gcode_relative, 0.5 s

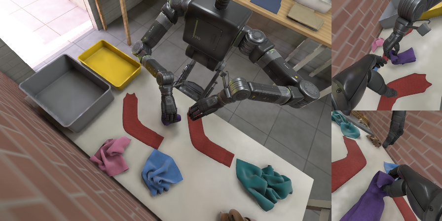R 508 105 82, 23 25 -94, 63 69 34, 1, tips 18 46 121, 23 63 126, 4 60 126, -13 54 122, -28 56 109. L 426 210 182, 0 0 -100, -77 64 0, 89, tips 15 5 124, 21 -99 125, 3 -99 125, -12 -99 122, -27 -99 105. Base. Camera 828 231 892, -38 -20 -90, -59 80 7

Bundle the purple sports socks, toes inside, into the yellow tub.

T1 G91 G1 X1.1 Y0.4 Z-8.1 A8.4 B-7.6 C-1.8 S0.0
T1 M100 (middle) 0.5 -1.0 -0.1
T2 G91 G1 X0.0 Y0.0 Z0.0 A0.0 B0.0 C0.0 S89.3
